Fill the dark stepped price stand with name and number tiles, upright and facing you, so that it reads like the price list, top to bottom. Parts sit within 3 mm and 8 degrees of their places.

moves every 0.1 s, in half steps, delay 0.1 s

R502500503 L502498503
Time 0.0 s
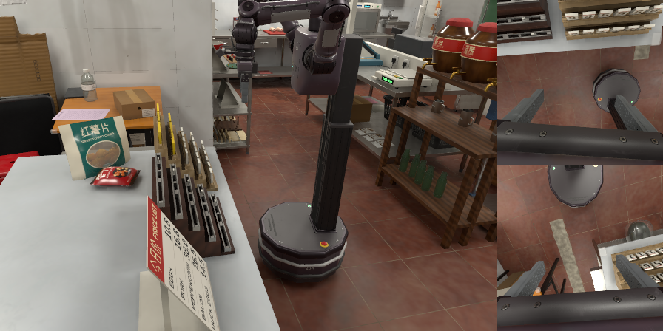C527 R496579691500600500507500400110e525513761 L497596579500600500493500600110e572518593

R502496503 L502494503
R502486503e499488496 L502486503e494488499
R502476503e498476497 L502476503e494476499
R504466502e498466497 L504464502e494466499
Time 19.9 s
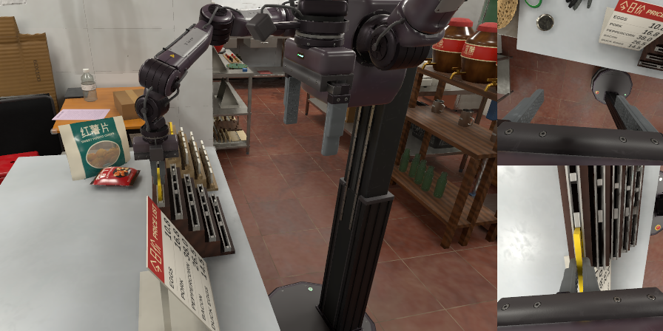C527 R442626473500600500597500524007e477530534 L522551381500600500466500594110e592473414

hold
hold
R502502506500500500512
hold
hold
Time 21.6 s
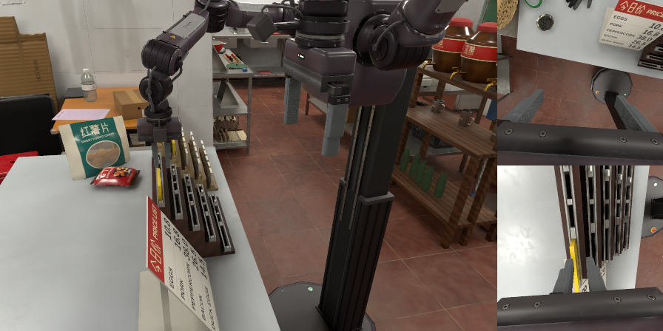C527 R444616483499600500597501524019e472523546 L522551380500600500466500594110e592473414

R518522600
R518528598
R518530598
R518530598
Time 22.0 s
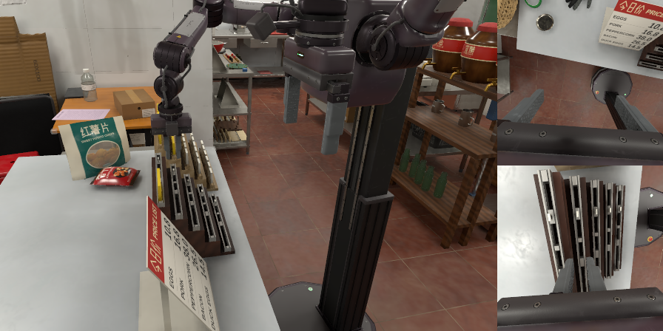C527 R447622505500600500597500524019e469522567 L522550381500600500466500594110e592473414

R516530599e508506575
R516530599e513504571
R516528599
R516530599
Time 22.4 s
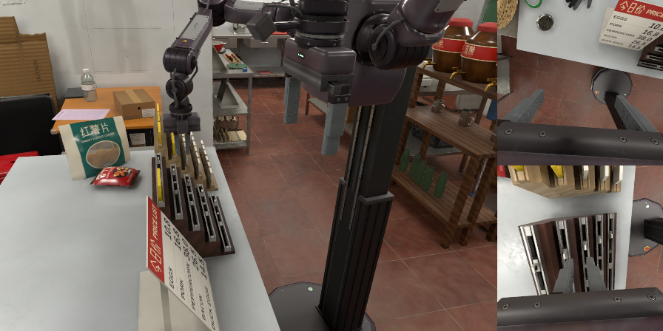C527 R450629526500600500597500524019e470523586 L522551381500600500466500594110e592473414

R516530599
R516530599
R515530597e538522574
R515530597
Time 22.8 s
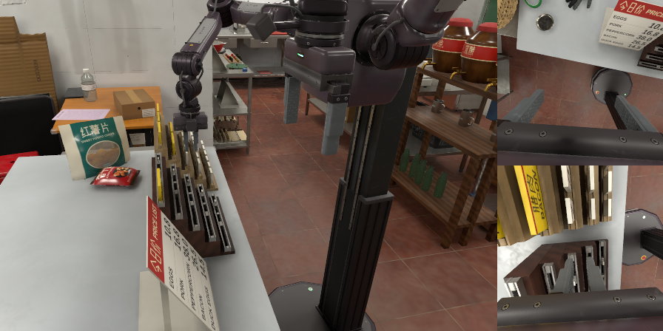C527 R454636548500600500597500524019e477526604 L522550381500600500466500594110e592473414

R518530598e550522567
R518530598e552520563
R515530597
R517530596
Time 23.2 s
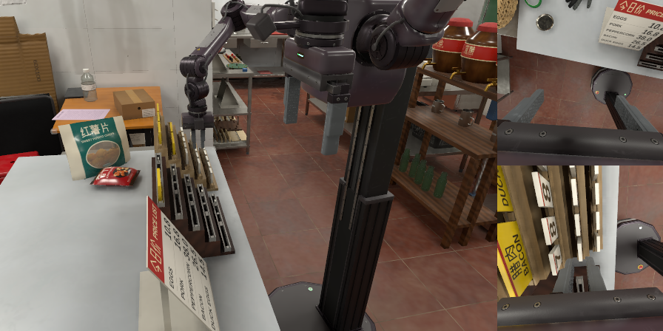C527 R457643570500600500597500524019e488531620 L522551381500600500466500594110e591473414

R516536592
R516546589
R513550571
R509552551
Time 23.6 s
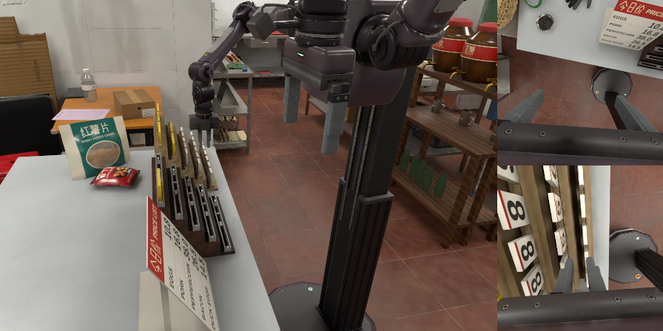C527 R460652590500600500597500524019e499533629 L522550381500600500466500594110e591473414

R506546531
R504538515e494522492
R504526505
R504516502
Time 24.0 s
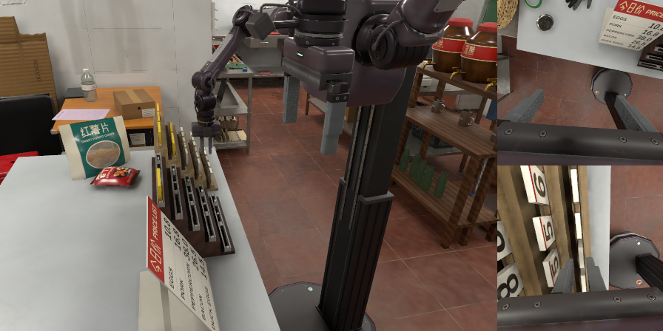C527 R460661596500600500597500524019e499536629 L522550381500600500466500594110e591473414

hold
R503500500
hold
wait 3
R502500496
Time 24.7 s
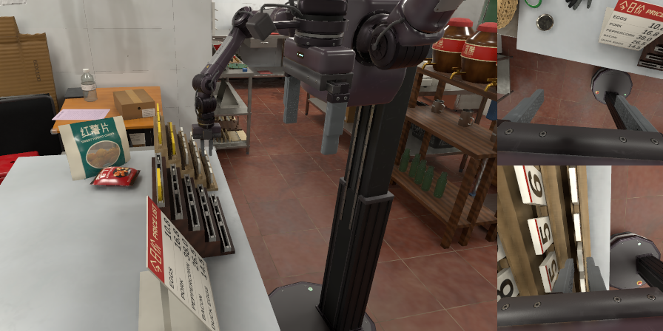C527 R461664596500600500597500524019e499538629 L522550381500600500466500594110e591473414

R503500495
hold
hold
hold
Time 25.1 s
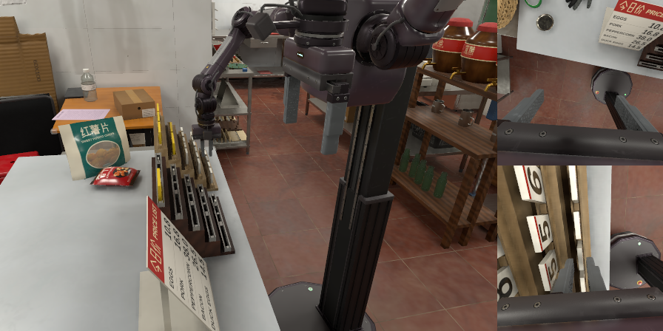C527 R461664595500600500597500524019e498538628 L522550381500600500466500594110e591473414

R501506502
R501516502
R503524500
R503528500
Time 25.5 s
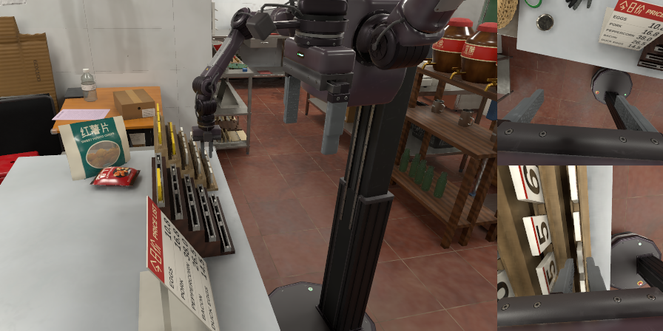C527 R461666595500600500597500524019e497539628 L522550381500600500466500594110e591473414

R502524499
R500516500
hold
hold
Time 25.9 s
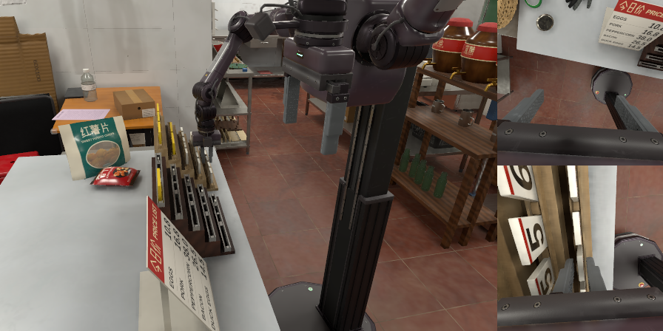C527 R461671595500600500597500524019e495541625 L522550381500600500466500594110e591473414

R503498500
hold
R503500500500500500481
hold
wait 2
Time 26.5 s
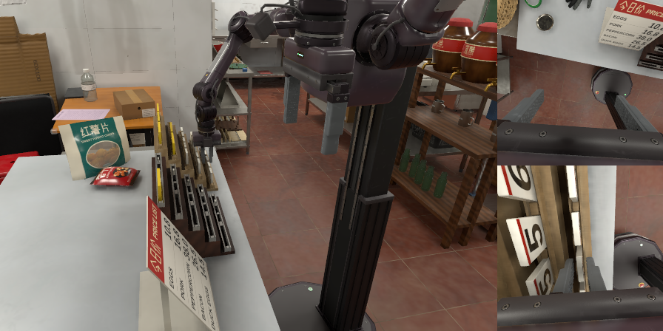C527 R461671595500600500597500524019e495541625 L522550381500600500466500594110e591473414

hold
hold
R501496502
R500486500
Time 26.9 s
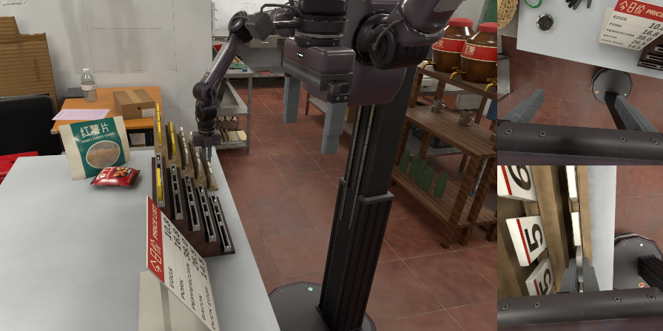C527 R461671595500600500597500524007e495541625 L522550381500600500466500594110e591473414

R502474499
R503458500
R503444500
R500428497
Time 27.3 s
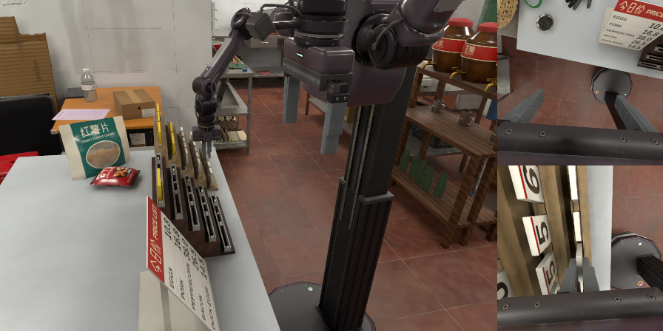C527 R461664595500600500597500524007e498539628 L522550381500600500466500594110e591473414

R500416490
R495410474
R490408455
R485420433
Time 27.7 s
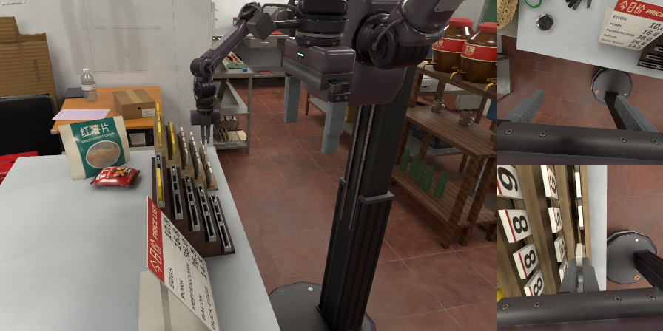C527 R460645591499600500597501524007e504534633 L522550381500600500466500594110e591473414

R482440415e450490468
R478458400
R476468397
R477474396
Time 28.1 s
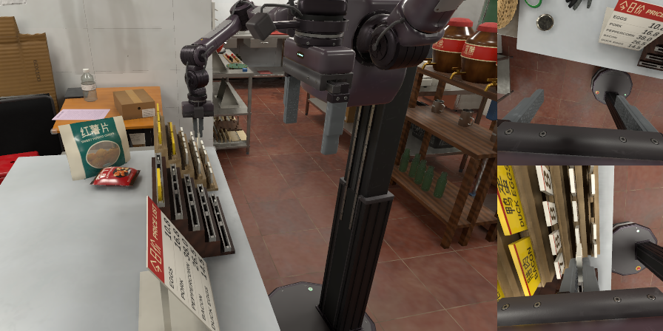C527 R455633572500600500597500524007e496531627 L522550381500600500466500594110e591473414

R477474396
R477474396
R476474397
R477474399
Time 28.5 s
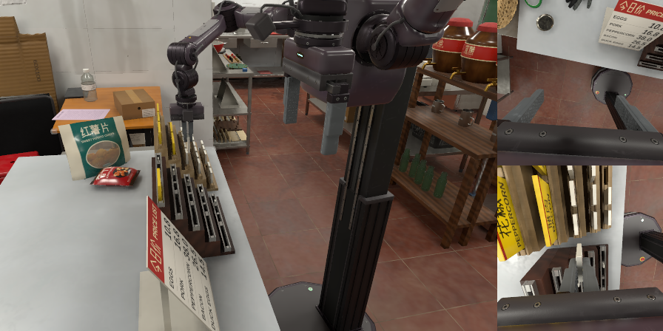C527 R449628548500600500597500524007e482532612 L522550381500600500466500594110e591473414

R477474399e452490406
R477476396e457478399
R477474396e467464393
R476474397e477466389
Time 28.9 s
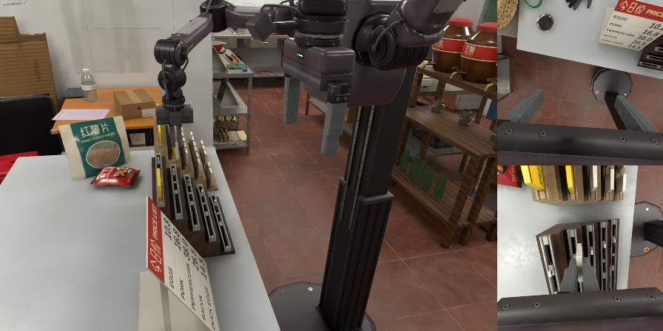C527 R444623525500600500597499524007e472529591 L522550381500600500466500594110e592473414

R476476402e487474386
R481482414e496482397
R483488427e502490415
R487498447
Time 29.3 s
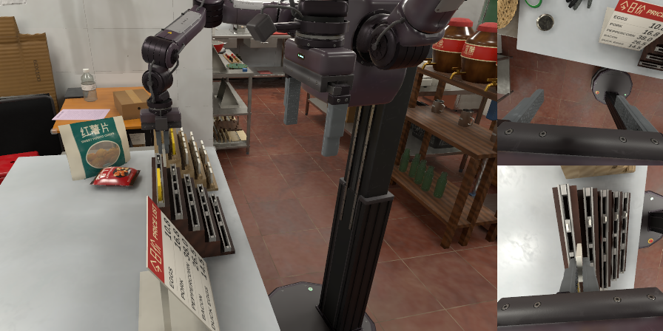C527 R438618503500600501597500524007e468522568 L522551380500600500466500594110e592473414

R491506466
R496512482
R499510496
R501506502
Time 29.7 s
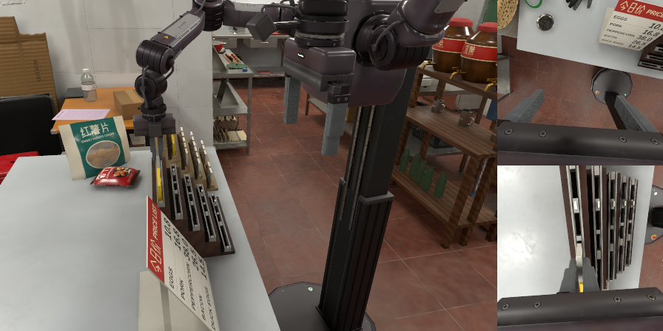C527 R436620496500600500597500524007e469524558 L522550381500600500466500594110e592473414

hold
hold
hold
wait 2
R502498506
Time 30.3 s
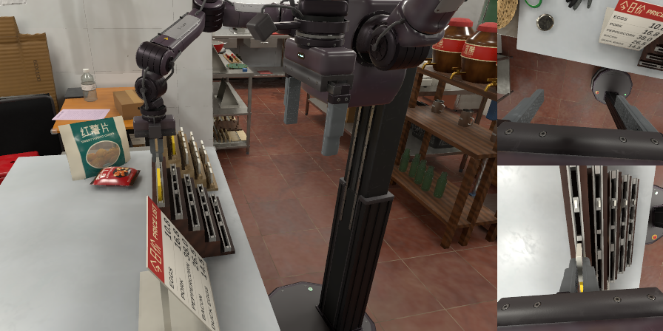C527 R436621496500600500597500524007e469524557 L522551381500600500466500594110e592473414

hold
hold
hold
R501502504
R501506504
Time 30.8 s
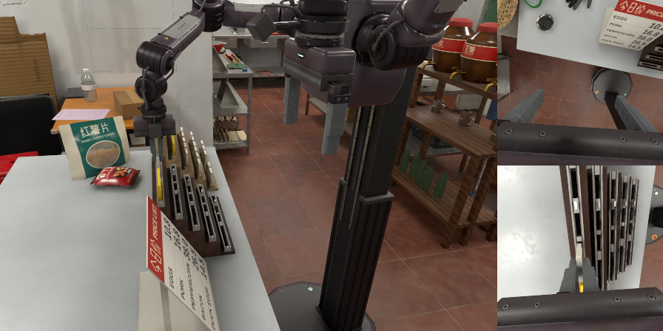C527 R436621496500600500597500524007e469524558 L522551381500600500466500594110e592473414

R504508505
R502508503
R502508503
R502510503
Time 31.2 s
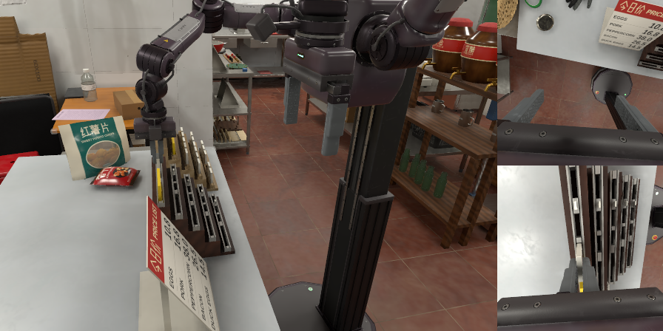C527 R436622496500600500597500524007e469525557 L522551381500600500466500594110e592473414

R502510503
R502508503
R502508503
R502510503
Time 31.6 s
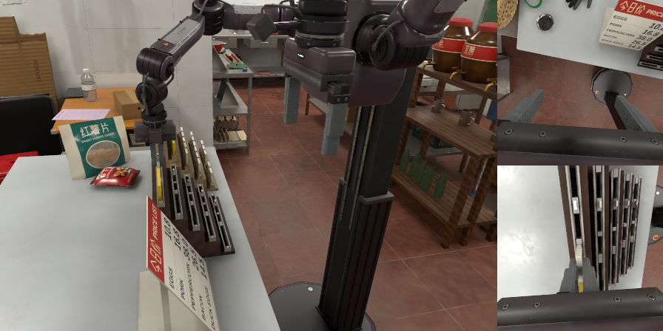C527 R436625496500600500597500524007e469526557 L522551381500600500466500594110e592473414

R502508503
hold
hold
R501500504500500500512
hold
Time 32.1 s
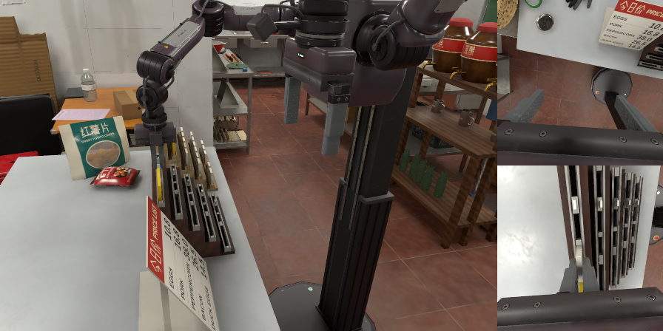C527 R436626496500600500597500524007e469527557 L522551381500600500466500594110e592473414

hold
hold
hold
hold
R502492503
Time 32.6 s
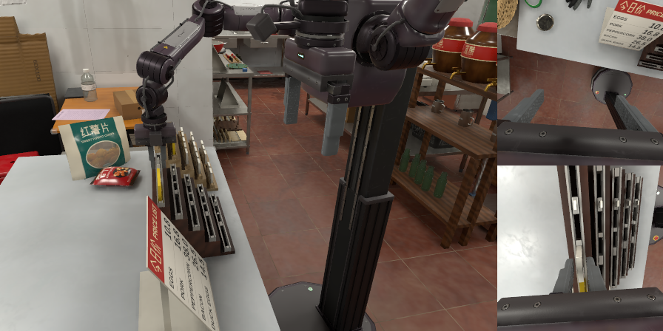C527 R436627496500600500597500524019e469528557 L522551381500600500466500594110e592473414

R502480503
R505466506
R507454512
R515458532
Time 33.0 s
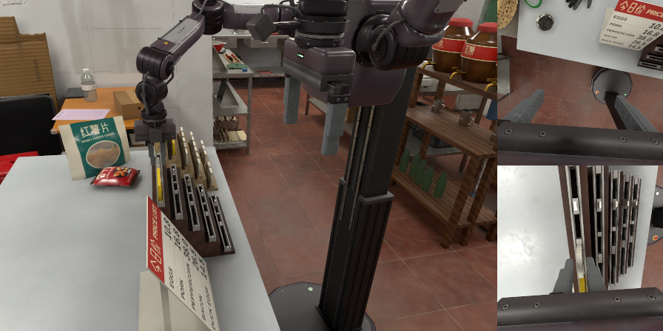C527 R437623497500600500597500524019e469525558 L522551381500600500466500594110e592473414

R526476559
R533502581
R539522592e504502586
R542536596e508506582
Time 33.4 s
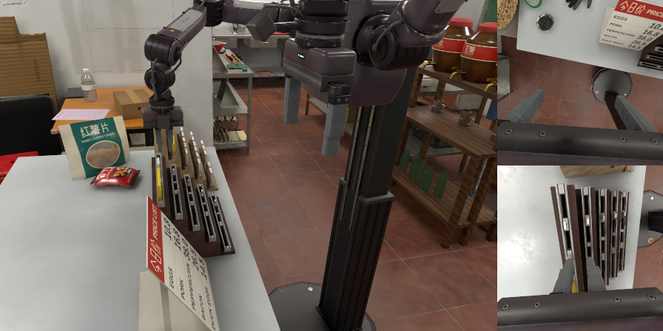C527 R441618508500600500597500524019e469522572 L522551380500600500466500594110e592473414

R543542594
R541544592
R541544592
R541542592
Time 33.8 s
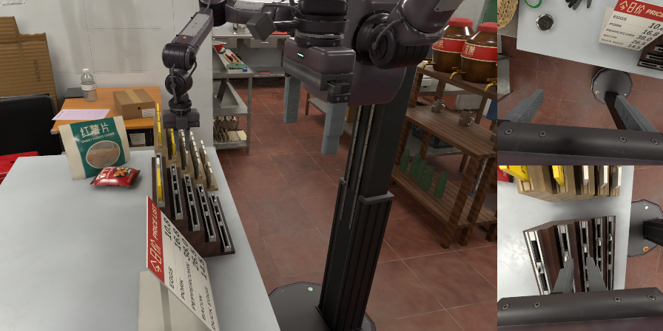C527 R450627529500600500597500524019e472524591 L522550381500600500466500594110e592473414

R541542595
R540542593
R541546592
R539554586
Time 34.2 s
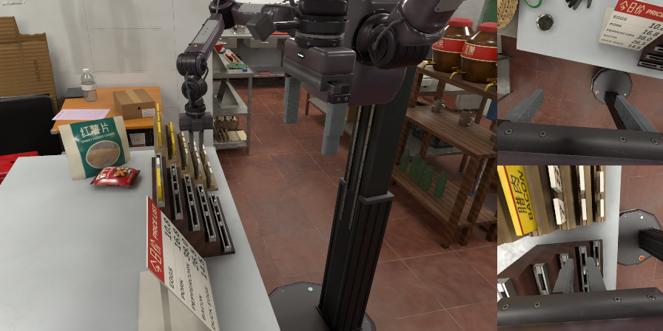C527 R459636549500600500597500524019e480528609 L522550381500600500466500594110e592473414

R535566577
R527572560e527536527
R518570542e517538515
R511560524
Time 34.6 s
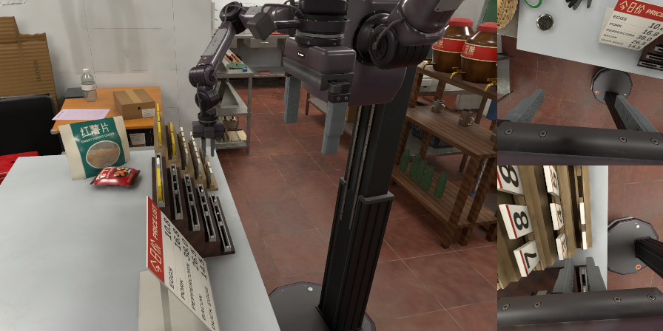C527 R466651566500600500597500524019e488534619 L522550381500600500466500594110e591473414

R506546511
R504534505
R504520502
R503510500
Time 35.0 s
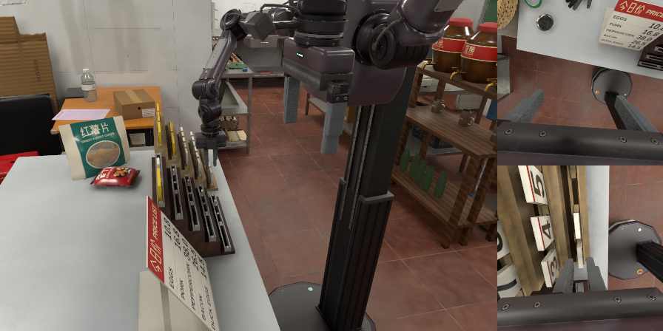C527 R467662569500600500597500524019e488540618 L522550381500600500466500594110e591473414

hold
hold
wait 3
R502498499
hold
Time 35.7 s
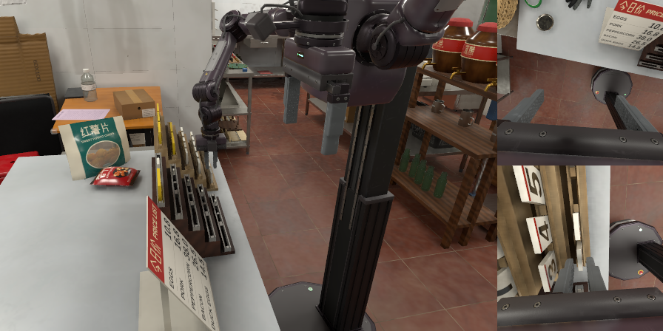C527 R468664569500600500597500524019e488540618 L522550381500600500466500594110e591473414

hold
hold
R502508499
R502518499
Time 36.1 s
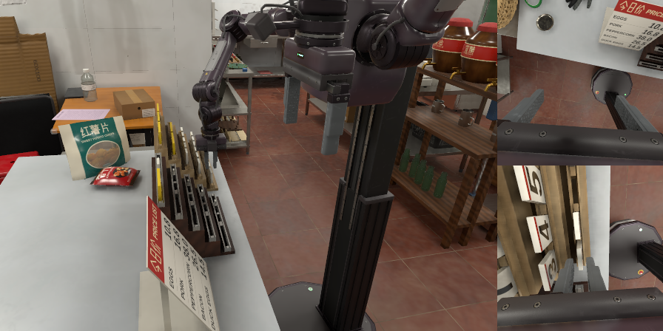C527 R468664569500600500597500524019e488540618 L522550381500600500466500594110e591473414

R500526500
R501528502
R503524500
R501516502
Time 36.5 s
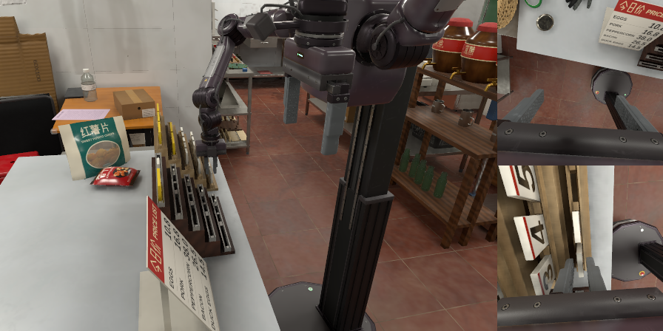C527 R467670568500600500597500524019e486543615 L522550381500600500466500594110e591473414

R501508502
hold
hold
R503498500500500500481
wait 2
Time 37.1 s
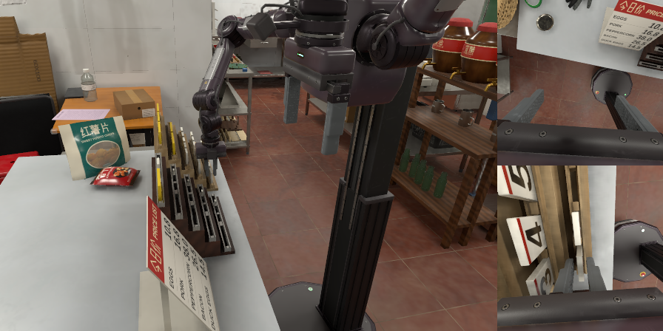C527 R468671569500600500597500524019e486545614 L522550381500600500466500594110e591473414

hold
hold
hold
R501498502
R501488502
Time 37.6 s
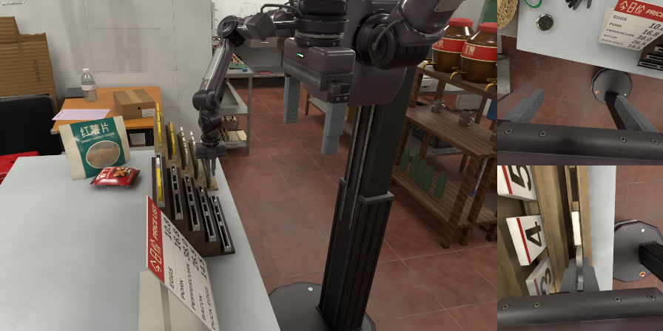C527 R468671569500600500597500524007e486545614 L522550381500600500466500594110e591473414

R501476502
R501460502
R503448500
R500434497
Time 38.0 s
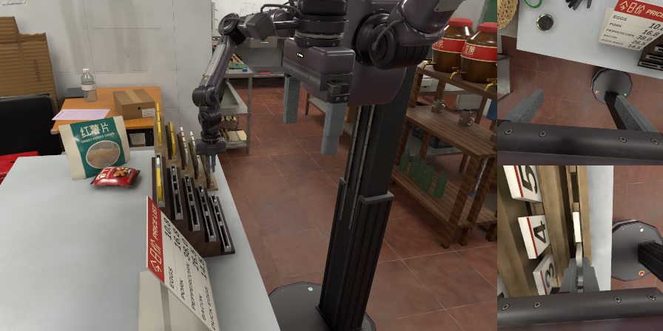C527 R467666569500600500597500524007e487542617 L522550381500600500466500594110e591473414

R497422492e509464518
R487416474
R477418454
R466428437
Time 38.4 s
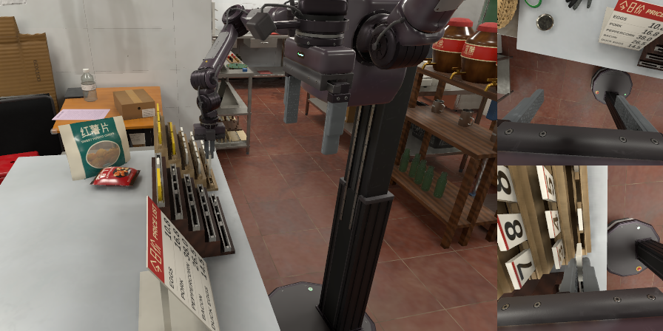C527 R466650566500600500597500524007e489535621 L522550381500600500466500594110e591473414

R459440428
R455446423
R457450422
R457450422e457480429
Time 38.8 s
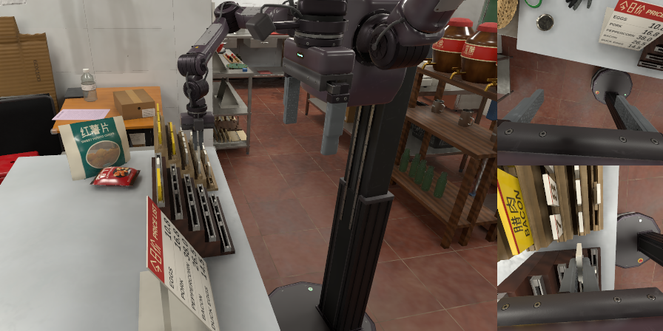C527 R457636550500600500597500524007e481532611 L522551381500600500466500594110e591473414

R457450422
R457452422
R458454421e470474417
R456454420e475464413
